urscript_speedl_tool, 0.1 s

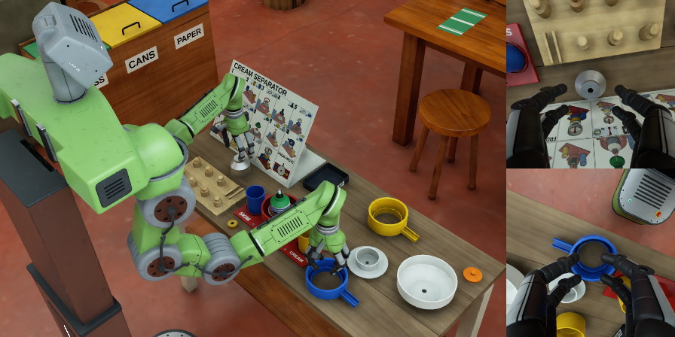R 107 1314 1028, 0 100 0, -91 0 42, 30, tips 19 -23 146, 18 23 147, -18 23 147, -18 -23 146. L -144 1326 1545, 0 100 0, -53 0 85, 69, tips 19 43 146, 18 -43 146, -18 -42 146, -18 43 146. Base. Camera 2174, -5 68 74, 100 7 0

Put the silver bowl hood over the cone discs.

speedl(in_tool([0.000, 0.000, 0.000, 0.00, 0.00, 0.00]), a=5) # right
rq_move(195) # right
set_thumb([0.000, 0.000, 0.000]) # right
set_index([0.000, 0.000, 0.000]) # right
set_middle([0.000, 0.000, 0.000]) # right
set_ring([0.000, 0.000, 0.000]) # right
speedl(in_tool([-0.001, -0.001, 0.099, 0.00, 0.00, 0.00]), a=5) # left
rq_move(115) # left
set_thumb([0.000, 0.000, 0.000]) # left
set_index([0.000, 0.000, 0.000]) # left
set_middle([0.000, 0.000, 0.000]) # left
set_ring([0.000, 0.000, 0.000]) # left
set_base([0.000, 0.000, 0.00])
